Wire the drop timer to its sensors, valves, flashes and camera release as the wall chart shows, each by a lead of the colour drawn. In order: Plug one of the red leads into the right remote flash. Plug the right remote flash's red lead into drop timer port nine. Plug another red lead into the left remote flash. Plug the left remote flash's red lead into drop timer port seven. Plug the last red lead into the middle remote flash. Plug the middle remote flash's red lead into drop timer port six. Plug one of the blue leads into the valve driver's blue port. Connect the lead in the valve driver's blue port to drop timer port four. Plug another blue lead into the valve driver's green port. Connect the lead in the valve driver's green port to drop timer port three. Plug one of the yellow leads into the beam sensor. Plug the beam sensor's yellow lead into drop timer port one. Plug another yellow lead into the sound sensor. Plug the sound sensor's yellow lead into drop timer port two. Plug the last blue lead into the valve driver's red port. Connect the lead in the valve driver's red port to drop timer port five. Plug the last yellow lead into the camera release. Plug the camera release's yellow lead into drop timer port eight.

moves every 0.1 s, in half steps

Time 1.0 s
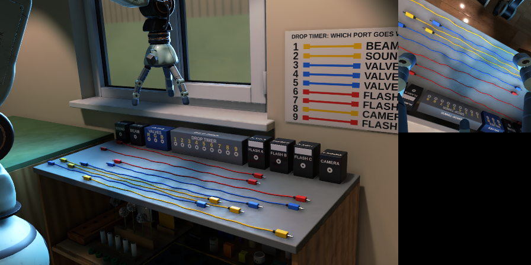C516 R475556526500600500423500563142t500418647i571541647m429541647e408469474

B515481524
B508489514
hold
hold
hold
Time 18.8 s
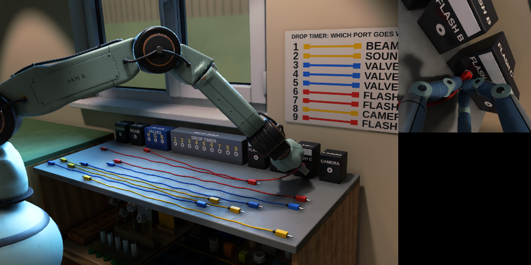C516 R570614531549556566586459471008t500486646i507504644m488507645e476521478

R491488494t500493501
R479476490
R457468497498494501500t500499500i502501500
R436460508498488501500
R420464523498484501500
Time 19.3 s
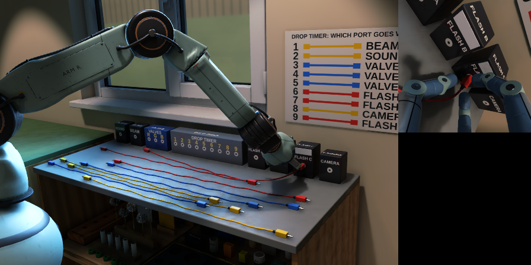C516 R561607531547557568587459474025t500479647i517510647m483510647e472510477

R410470537498478501500
R404476547498476501500
R405482552498476504500
R403488556498474504500
R406490558498474501500
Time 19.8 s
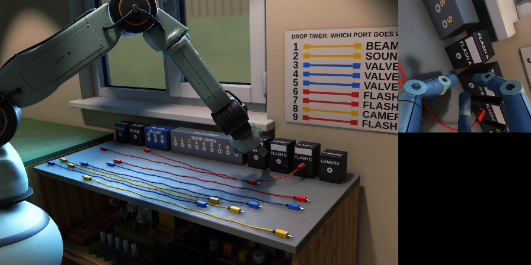C516 R536601544532558575591460493025t500479647i518510647m482510647e463498482

R406492561498474501500
R409494561498474501500
R410498560498476501500
R410500563498476501500
R411502565497476502500
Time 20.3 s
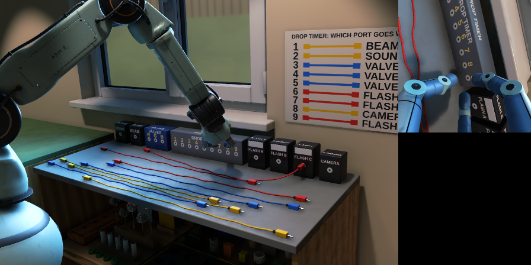C516 R511600561514560579590460514025t500479647i518510647m482510647e455493490

R412502566497476502500
R412502566498476501500
R412504566498476501500
R413506565498476501500
R413510568498474501500
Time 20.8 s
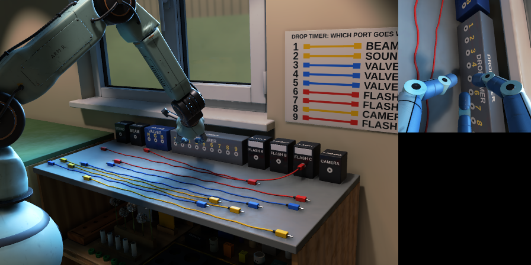C516 R487601579497562579585461534025t500479647i518510647m482510647e448493499

R416512568497476499500
R414512570497476499500
R418512569500476500500
R417516570500476500500
R418520572497476499500
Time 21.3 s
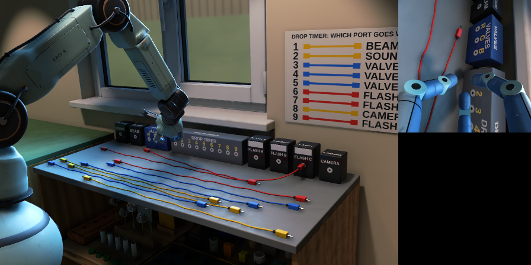C516 R464605598480563575575461553025t500479647i518510647m482510647e441498510

R421524570497478499500
R431526563500480500500
R445528555500484500500
R464526540
R478522526500498500500
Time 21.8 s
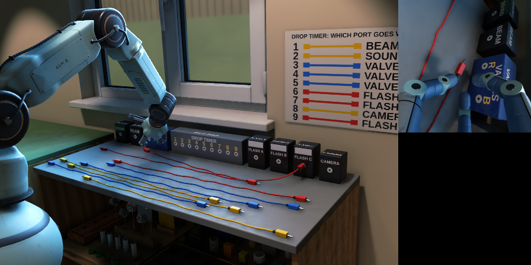C516 R448612614468565570566462565025t500479647i518510647m482510647e436507520

R490512511
hold
hold
R498504511
R492510522500498500500
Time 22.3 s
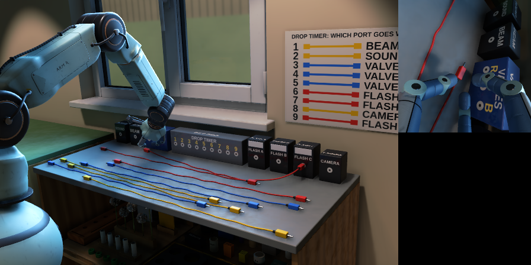C516 R446614616468564570566462565025t500479647i518510647m482510647e436510522

R489522531500496500500
R488532534
R490532528
R493528519
R498520511
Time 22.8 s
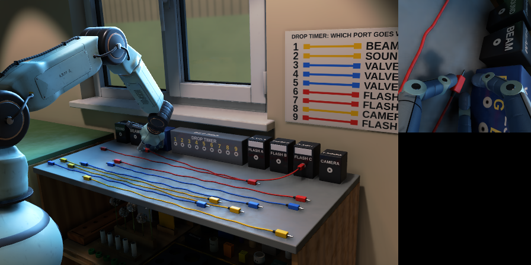C516 R444621624467565569564462566025t500479647i518510647m482510647e435519527

R499516506
hold
R500506500
Rt500504501i495497500m504497500
Rt500508501
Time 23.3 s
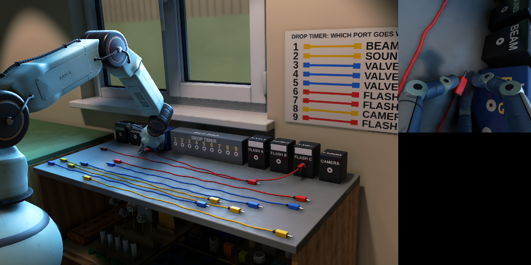C516 R443622624467564569565462566019t500484646i516509647m485509647e435521527

Rt500503501i495497500m504497500
Rt500499500i495497500m500499500
Rt500504498i495497497m505496497
R500504500500498500500t500511495i488493492m514491492
Rt500517491i482489486m521487486
